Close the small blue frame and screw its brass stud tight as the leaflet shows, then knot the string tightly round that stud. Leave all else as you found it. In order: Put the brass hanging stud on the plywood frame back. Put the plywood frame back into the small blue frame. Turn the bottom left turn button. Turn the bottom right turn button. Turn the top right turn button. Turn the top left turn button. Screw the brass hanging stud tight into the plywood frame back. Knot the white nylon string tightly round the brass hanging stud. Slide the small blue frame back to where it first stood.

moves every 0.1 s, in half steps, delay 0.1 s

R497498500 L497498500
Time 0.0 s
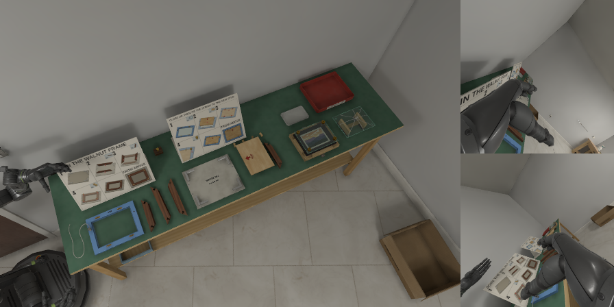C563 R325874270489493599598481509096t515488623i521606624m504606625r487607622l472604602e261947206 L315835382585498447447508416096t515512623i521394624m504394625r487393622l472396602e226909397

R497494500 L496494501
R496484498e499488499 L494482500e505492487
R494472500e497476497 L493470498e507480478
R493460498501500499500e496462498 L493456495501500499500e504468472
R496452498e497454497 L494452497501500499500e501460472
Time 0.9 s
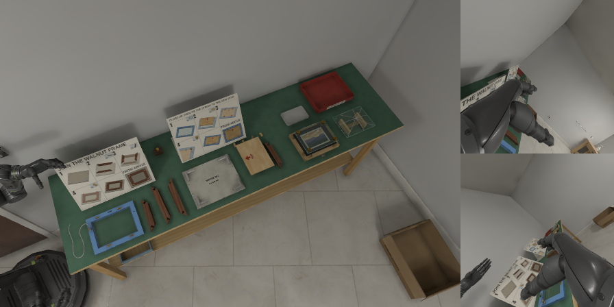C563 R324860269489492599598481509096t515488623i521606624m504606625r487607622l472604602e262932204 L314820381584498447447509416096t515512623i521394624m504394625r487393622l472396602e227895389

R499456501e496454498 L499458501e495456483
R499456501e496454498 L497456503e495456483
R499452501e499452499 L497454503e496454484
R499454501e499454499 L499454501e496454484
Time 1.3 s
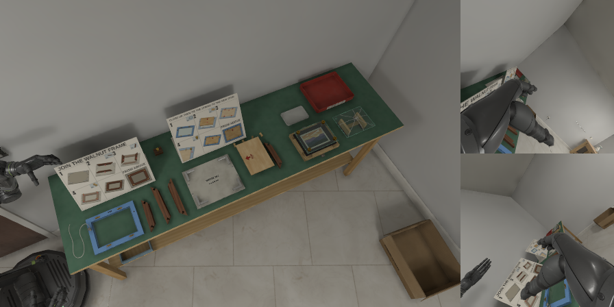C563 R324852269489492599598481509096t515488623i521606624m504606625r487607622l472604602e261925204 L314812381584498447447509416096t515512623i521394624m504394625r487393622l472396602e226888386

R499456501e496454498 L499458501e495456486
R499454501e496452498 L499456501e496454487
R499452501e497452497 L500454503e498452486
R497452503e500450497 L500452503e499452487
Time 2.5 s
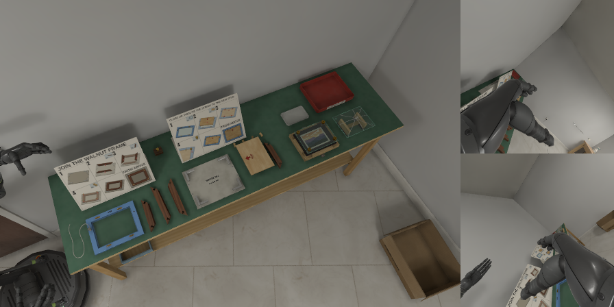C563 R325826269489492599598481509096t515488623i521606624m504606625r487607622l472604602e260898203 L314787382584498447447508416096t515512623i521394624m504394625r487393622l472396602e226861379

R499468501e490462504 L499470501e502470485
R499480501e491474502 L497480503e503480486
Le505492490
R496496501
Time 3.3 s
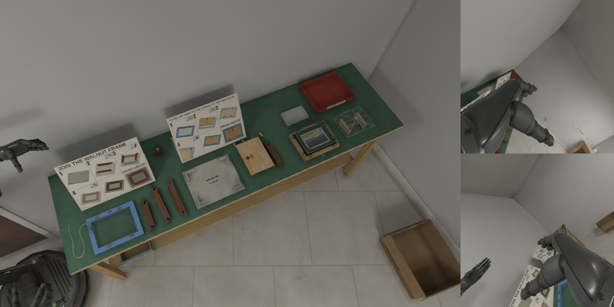C563 R325820269489494599598481509096t515488623i521606624m504606625r487607622l472604602e259890203 L315781382584498447447508416096t515512623i521394624m504394625r487393622l472396602e226855376

R497496503
R495496510500498500500
R493494520497496497500
R492492532495492494500e522496509
R487492545492488491500e529496514
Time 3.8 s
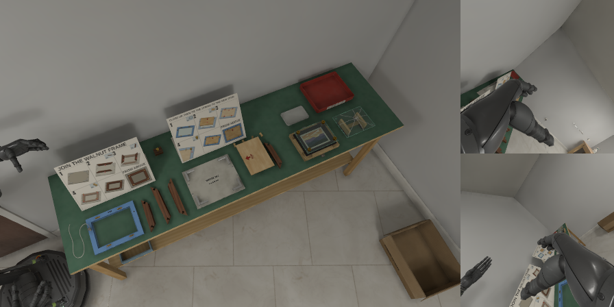C563 R324820272487495599597480511096t515488623i521606624m504606625r487607622l472604602e260890203 L315781382585498447447508416096t515512623i521394624m504394625r487393622l472396602e226855376

R483492556491486490500e536494519
R476490565488484487500e543488517
R471488575486480485500e550484519
R465490581482478481500e556478522
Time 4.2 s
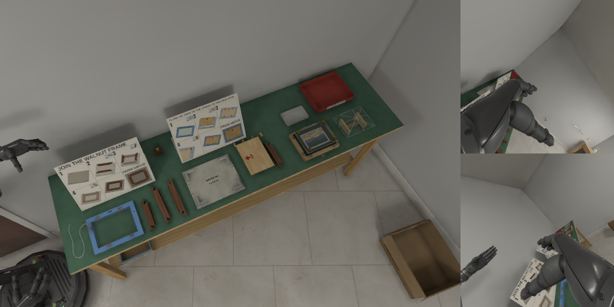C563 R321819283477503597594474523096t515488623i521606624m504606625r487607622l472604602e267888206 L315781382585498447447508416096t515512623i521394624m504394625r487393622l472396602e226855376

R461490585480478478500e560472524
R455492587477476475500e563468524
R450496587474476472500e565460524
R447502584472478469500e564456523
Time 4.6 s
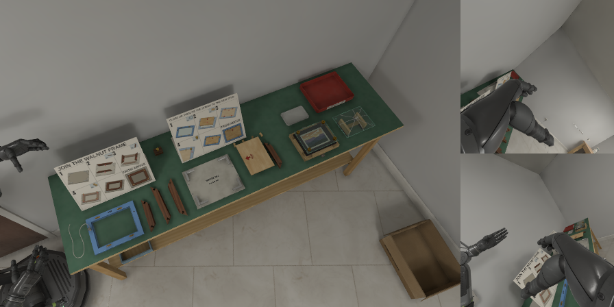C563 R313819299464520591584465541096t515488623i521606624m504606625r487607622l472604602e278883211 L315781382585498447447508416096t515512623i521394624m504394625r487393622l472396602e226855376

R444508581469478466500
R446516574468478465500
R451522564466480463500
R455530555463482460500e555434512
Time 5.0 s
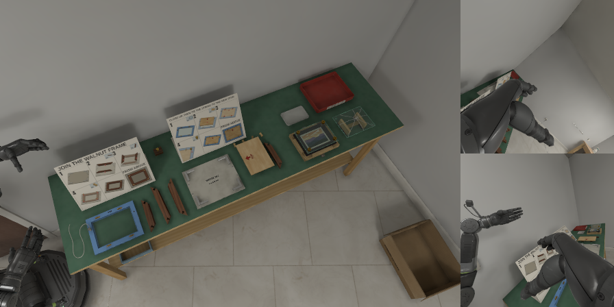C563 R303822314458547578568459561096t515488623i521606624m504606625r487607622l472604602e291874215 L315781382585498447447508416096t515512623i521394624m504394625r487393622l472396602e226855376

R463536545462486459500e549426506
R473542533461488460500e544426500
R482544522461490460500e538424500
R494546511461492460500e533426497
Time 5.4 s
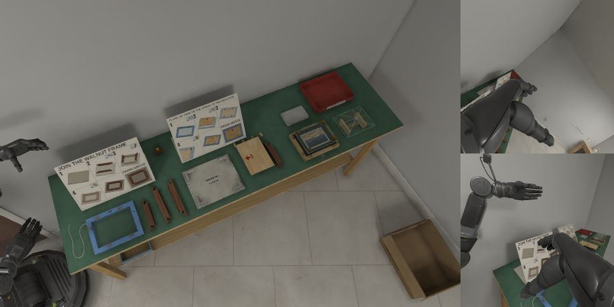C563 R298831322468575558550461577096t515488623i521606624m504606625r487607622l472604602e301860217 L315781382585498447447508416096t515512623i521394624m504394625r487393622l472396602e226855376

R506546500461496460500e526426493
R516546491462498462500e519430488
R523544481463500466500e513434485
R528540474466500469500e508438482
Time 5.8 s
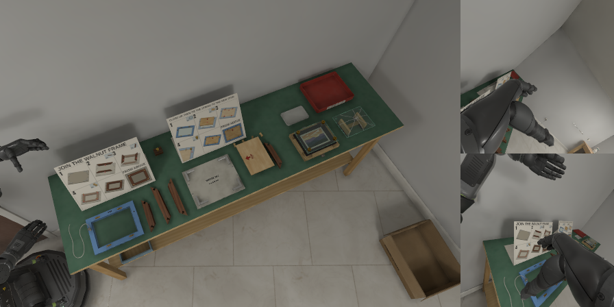C563 R301842321489593535539472588096t515488623i521606624m504606625r487607622l472604602e306846216 L315781382585498447447508416096t515512623i521394624m504394625r487393622l472396602e226855376

R533536467467502470500e504444483
R534530463469504472500e501448480
R534526460470506476500e499456482
R534522460473506479500e497458479
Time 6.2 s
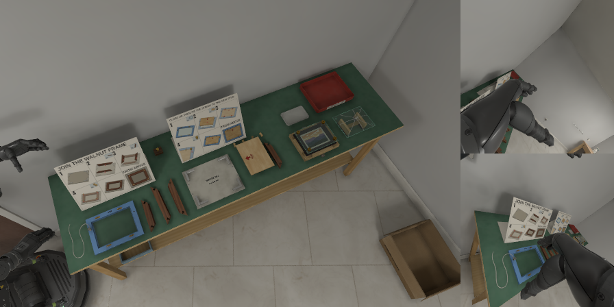C563 R308849313507599513536485592096t515488623i521606624m504606625r487607622l472604602e307835212 L315781382584498447447508416096t515512623i521394624m504394625r487393622l472396602e226855376

R534518460475506482500e495466480 L496496501
R530514462479506484500e494470484
R526512466484506488500e494480484
R518508470486504491500e493482487
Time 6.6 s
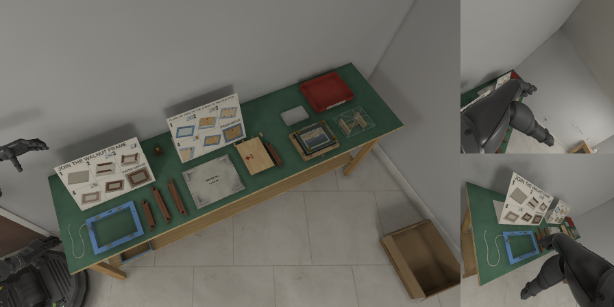C563 R316853305519598497539495592096t515488623i521606624m504606625r487607622l472604602e306828209 L315781382584498447447508416096t515512623i521394624m504394625r487393622l472396602e226855376

R515506475488504492500e496482490
R511504482492502494500
R505502490
R500498497499500499500
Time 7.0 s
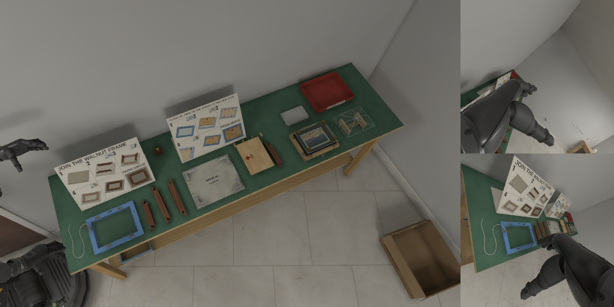C563 R319855300523597490541500591096t515488623i521606624m504606625r487607622l472604602e305825206 L315781382584498447447508416096t515512623i521394624m504394625r487393622l472396602e226855376

hold
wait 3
R494496500
R493494501
hold
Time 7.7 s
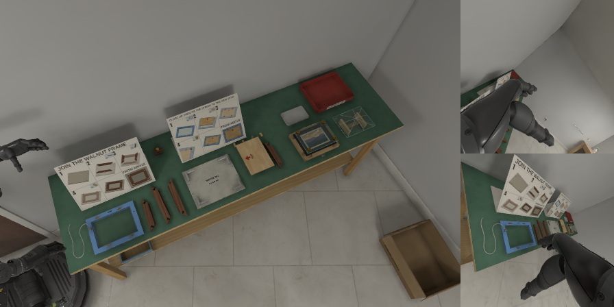C563 R319855300523597490541500591096t515488623i521606624m504606625r487607622l472604602e305825206 L315781382585498447447508416096t515512623i521394624m504394625r487393622l472396602e226855376

hold
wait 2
Ri499500500m500491500r500498500
Ri497500500m500470494r500475500l501490505
Ri495500500m501448474r501445484l504460505
